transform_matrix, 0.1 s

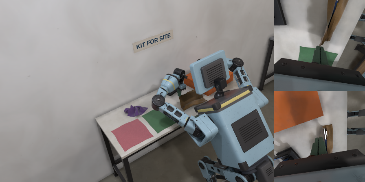R 475 -115 135, -1 -1 -100, -100 -1 1, 1. L 484 111 135, 0 2 -100, -100 2 0, 1. Base. Camera -668 1016 1213, 75 -34 -56, -49 -86 -13
right matrix: 0.012 -1.000 -0.008 0.475 -1.000 -0.011 -0.006 -0.115 0.006 0.008 -1.000 0.135; gripper: 0.001
left matrix: -0.017 -1.000 0.004 0.484 -1.000 0.017 0.017 0.111 -0.017 -0.003 -1.000 0.135; gripper: 0.001
base: 0.000 0.000 0.000

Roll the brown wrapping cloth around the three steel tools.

right matrix: 0.011 -1.000 -0.009 0.470 -1.000 -0.011 -0.006 -0.115 0.006 0.009 -1.000 0.141; gripper: 0.000
left matrix: -0.018 -1.000 0.003 0.479 -1.000 0.019 0.017 0.111 -0.017 -0.003 -1.000 0.142; gripper: 0.000
